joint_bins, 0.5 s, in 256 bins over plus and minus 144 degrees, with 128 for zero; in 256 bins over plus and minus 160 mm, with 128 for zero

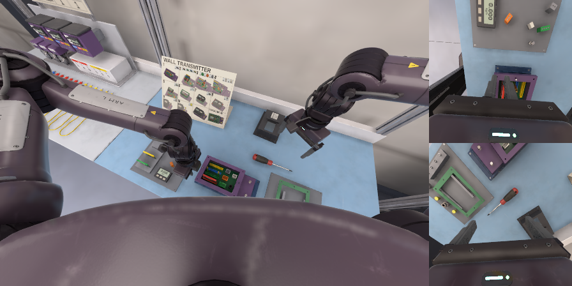R joints 135 62 -139 125 -73 11 -154, 385 -288 234, 0 0 -100, 87 50 0, 110. L joints 97 29 -118 126 -66 -10 68, 316 93 120, 0 0 -100, 91 -43 0, 16. Torso joints 866. Base. Head 0 60. Camera 122 -2 693, 49 0 -87, 0 -100 0

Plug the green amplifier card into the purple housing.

128 128 128 128 128 128 128 255 129 148 123 127 130 126 107 37 128 128 128 128 128 128
